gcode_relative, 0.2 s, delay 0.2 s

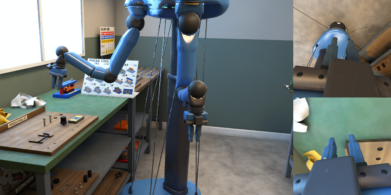R 497 -477 997, 18 -12 -98, -58 79 -20, 28. L 269 450 899, 0 1 -100, 87 -50 0, 21. Base. Camera 1192 1191 1376, -63 -73 -24, -76 65 2

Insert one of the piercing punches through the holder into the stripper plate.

T1 G91 G1 X25.9 Y39.6 Z-2.8 A1.2 B0.6 C0.0 S27.9
